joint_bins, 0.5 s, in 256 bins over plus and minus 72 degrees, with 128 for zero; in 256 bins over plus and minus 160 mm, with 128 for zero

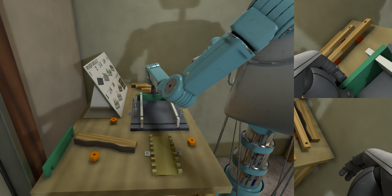R joints 32 52 -42 123 24 -86 65, 455 -275 143, 2 0 -100, 97 -26 1, 57, tips 15 11 124, 22 82 126, 4 83 126. L joints 39 16 -41 77 45 -55 -16, 538 64 44, 3 -6 -100, -68 73 -7, 5, tips 15 -37 124, 20 -58 125, 3 -57 125. Torso joints 383. Base. Camera -24 745 431, 62 -67 -41, -73 -68 2

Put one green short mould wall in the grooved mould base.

128 128 128 128 128 128 128 152 128 128 128 128 128 128 128 128 128 129 130 129 134 127 123 132 39 127 141 132 128 118 130 128 120 130 128 128 128 128
